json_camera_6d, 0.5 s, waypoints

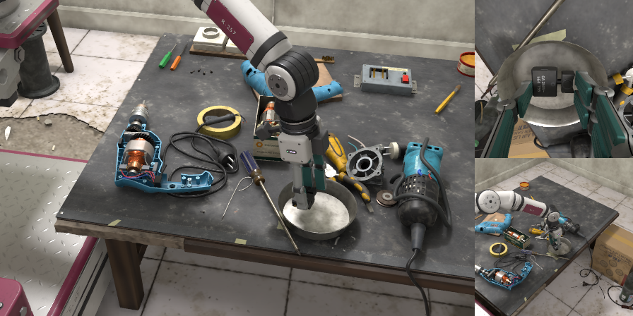R 134 62 1057, 18 80 57, 46 -58 68, 52. Camera 800, 1 -76 -65
{"arm": {"position": [0.134, 0.062, 1.057], "rotation": [-0.872, -0.135, 0.471, 0.455, -0.579, 0.676], "gripper": 0.052}}

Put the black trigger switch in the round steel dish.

{"arm": {"position": [0.136, 0.082, 1.070], "rotation": [-0.870, -0.128, 0.477, 0.456, -0.581, 0.674], "gripper": 0.050}}
